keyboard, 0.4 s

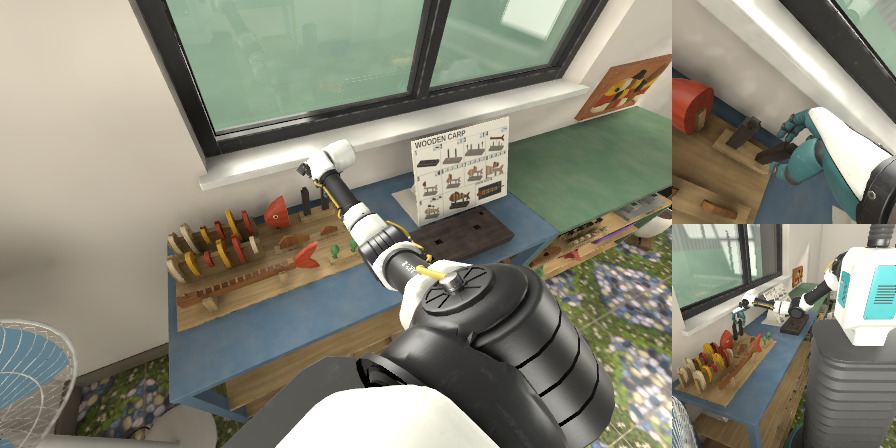R -45 609 683, 0 100 0, -40 0 92, 39, tips 15 20 125, 24 74 125, 6 74 125, -10 40 66, -21 39 59. Base. Head -43 49. Camera 740, 0 76 65, 100 0 0

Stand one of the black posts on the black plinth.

> d3 f2 w3
